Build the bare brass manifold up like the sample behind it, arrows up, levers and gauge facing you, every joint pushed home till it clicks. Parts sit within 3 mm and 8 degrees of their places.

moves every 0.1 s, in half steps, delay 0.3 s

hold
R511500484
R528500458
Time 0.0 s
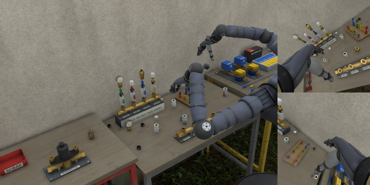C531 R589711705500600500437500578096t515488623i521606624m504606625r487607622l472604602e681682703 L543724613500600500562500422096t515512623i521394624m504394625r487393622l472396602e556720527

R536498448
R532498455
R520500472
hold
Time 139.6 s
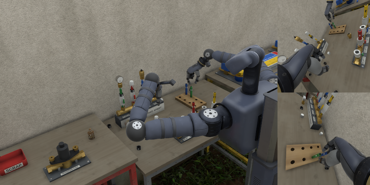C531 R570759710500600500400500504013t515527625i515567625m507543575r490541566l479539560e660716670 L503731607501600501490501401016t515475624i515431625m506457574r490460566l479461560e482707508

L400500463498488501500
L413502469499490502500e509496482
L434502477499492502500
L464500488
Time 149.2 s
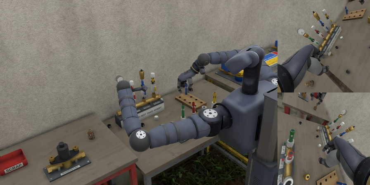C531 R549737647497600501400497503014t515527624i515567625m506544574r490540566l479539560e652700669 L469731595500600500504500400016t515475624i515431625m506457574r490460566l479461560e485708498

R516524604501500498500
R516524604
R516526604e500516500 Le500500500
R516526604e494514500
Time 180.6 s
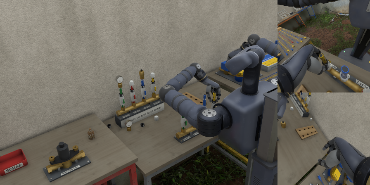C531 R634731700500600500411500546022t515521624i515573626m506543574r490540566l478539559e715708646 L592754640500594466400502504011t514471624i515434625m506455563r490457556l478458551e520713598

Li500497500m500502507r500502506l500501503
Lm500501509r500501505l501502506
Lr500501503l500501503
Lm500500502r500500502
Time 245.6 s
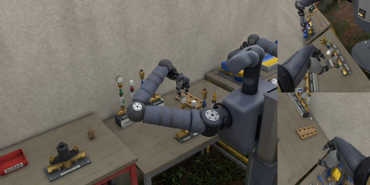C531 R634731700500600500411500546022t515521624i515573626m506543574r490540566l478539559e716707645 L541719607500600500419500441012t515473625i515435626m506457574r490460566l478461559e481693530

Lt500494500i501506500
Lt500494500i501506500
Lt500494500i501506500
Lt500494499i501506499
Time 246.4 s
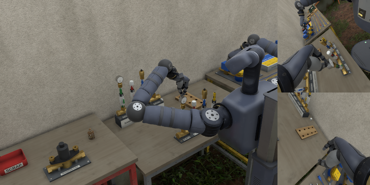C531 R634731700500600500411500546022t515521624i515573626m506543574r490540566l478539559e716707645 L541719607500600500419500441000t515461624i517448626m506457574r490460566l478461559e481693530

L500520500t500496499
L500520500m500500497r500500497
L498528499t501493498i501507498m500500497r500499498l501499499
L498532499
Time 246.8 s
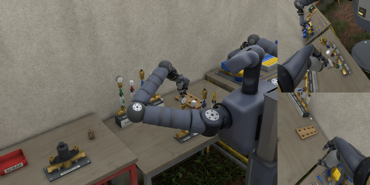C531 R634731700500600500411500546022t515521624i515573626m506543574r490540566l478539559e716707645 L542720607500600500419500441000t515460624i517449625m506457572r490460563l478461557e481694530

L496532499
L496530499
L496512501
L496494501
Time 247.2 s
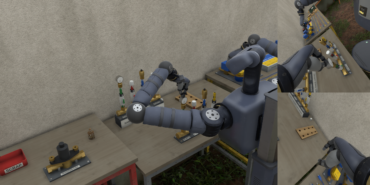C531 R634731700500600500411500546022t515521624i515573626m506543574r490540566l478539559e716707645 L542721607500600501419501441000t515459624i517449626m506456569r490459562l479460556e481695530

L498480501t501496499i501504499m500500502r500500501l500501501
L501472498t501501500i500497500m500500504r500500502l500501502e504482501
L501480496t500504500i499492500m500500505l500501503
L500492500m500500504r500500502
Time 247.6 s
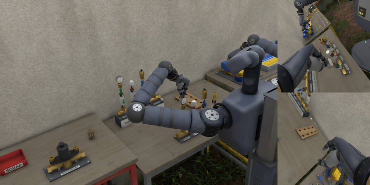C531 R634732700500600500411500546022t515521624i515573626m506543574r490540566l478539559e716708645 L541719607500600500419500441000t515460624i517450625m506457569r490459562l479460556e481694531

Lr500500502l500500502
hold
R496502501 L498498499t500504500i499495500r500501501
R475508501498502501500 L487492496500496500500t500511500i499488500r500501501
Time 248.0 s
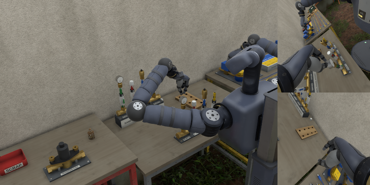C531 R634731700500600500411500546022t515521624i515573626m506543574r490540566l478539559e716707645 L541717607500600500419500441000t515464624i516443625m506457574r490459564l479461559e481692531

R449518502495506503500 L469488493500488500500
R422528505493512504500 L438494491500480500500t500508500
R401536505492516506500 L413506486500472500500
R388540506490520507500 L395516483500462500500
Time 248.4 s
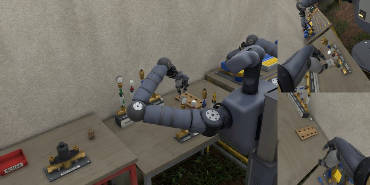C531 R629733701499600498412500548022t515521624i515573626m506543574r490540566l478539559e713707648 L538715607500600500422500438012t515472624i515434625m506457574r490460566l479461560e481692528

R382544506489522509500 L385524480500454500500
R382544506488524511500 L381528481500450500500
R382546506488526511500 L381528481500448500500e512518435
R382546506488526511500 L383528481499448502500
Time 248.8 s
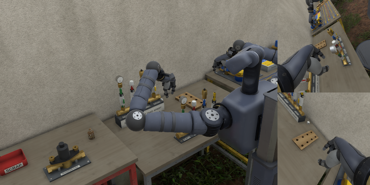C531 R606742702493599491420500560022t515521624i515573626m506543574r490540566l478539559e699708658 L517718603500600500441500419017t515476624i515431625m506457574r490460566l479461560e481698514

R382546506488526513500e410512533 L383530481499448502500
R382548506487526515500 L383534481499452502500
R381548508489528516500 L387534482499456502500
R382550506492528514500 L402528485499464502500
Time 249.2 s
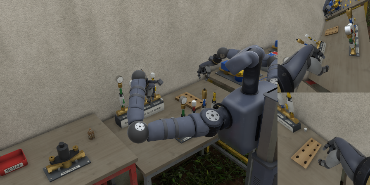C531 R580752703483597484433500574022t515521624i515573626m506543574r490540566l478539559e680711667 L491724599501600500476500403017t515476624i515431625m506457574r490460566l479461560e484703502

R384548507492526514500 L427522488500474500500
R384550507492526514500 L460512493
R384550507494526515500e393528490 L488502499
R386554505496524515500 L499498502501500502500
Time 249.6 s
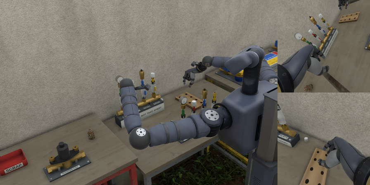C531 R554762704469593481448501586022t515521624i515573626m506543574r490540566l478539559e659717670 L470731596501600500503500400017t515476624i515431625m506457574r490460566l479461560e485706498

R391554504496522513500 L502498501
R412554504497518512500
R434544504500512508500
R467528505501508504500
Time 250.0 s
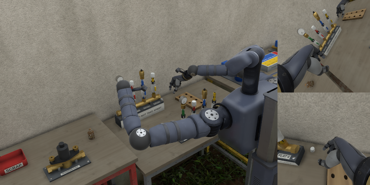C531 R529773705457588482464501593022t515521624i515573626m506543574r490540566l478539559e635725666 L469731596500600500504500400017t515476624i515431625m506457574r490460566l479461560e485706498

hold
hold
hold
hold
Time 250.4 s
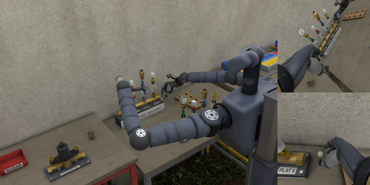C531 R519780706453587484469500595022t515521624i515573626m506543574r490540566l478539559e625729662 L468731596500600500504500400017t515476624i515431625m506457574r490460566l479461560e485706497

hold
R488510505
R476520510
R477534508
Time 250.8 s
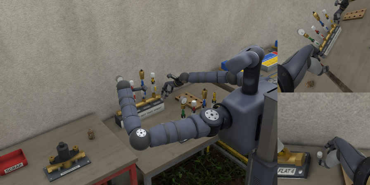C531 R520780706452587485469500595022t515521624i515573626m506543574r490540566l478539559e625729662 L469731596500600500504500400017t515476624i515431625m506457574r490460566l479461560e485706498

R484540506t500505500i500495500
R495536505
R499524502t500505500i500494500
R502512501t500504500i500494500
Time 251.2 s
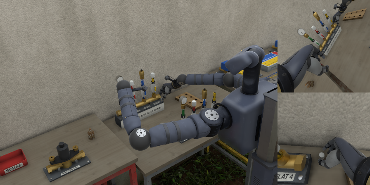C531 R515786708453587485469500595022t515521624i515573626m506543574r490540566l478539559e618732657 L468731596500600500504500400017t515476624i515431625m506457574r490460566l479461560e485706498

Rt500504500i500494500
Rt500504500i500494500
R500500500t500503499i500496499
Rt501507498i501492497m500500498r500500498l501500498
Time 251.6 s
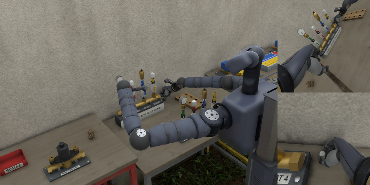C531 R515789708452587485469500595013t515526624i515566626m506543574r490540566l478539559e617734656 L469731596500600500504500400017t515476624i515431625m506457574r490460566l479461560e485706498

Rt501512497i502488496m500500497r500500497
Rt501513496i502488496l501500497
Rt501514497m500500497r500500497
R500496500i501488497m500500497r500500497l501500498
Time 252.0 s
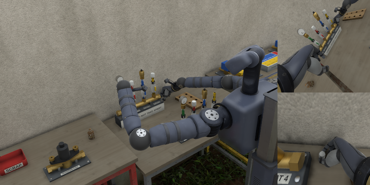C531 R515789708452587485469500595012t515527624i515564625m506544573r490540564l479539558e616734656 L469731596500600500504500400017t515476624i515431625m506457574r490460566l479461560e485706498

R501484498500498500500m500500497l500500498
R505468495500496500500m500500497r500500497l500500498e518480516
R523456484500490500500e549476533
R542448468499482502500t501512497i502487496m500500497r500501497l500501498e581476544
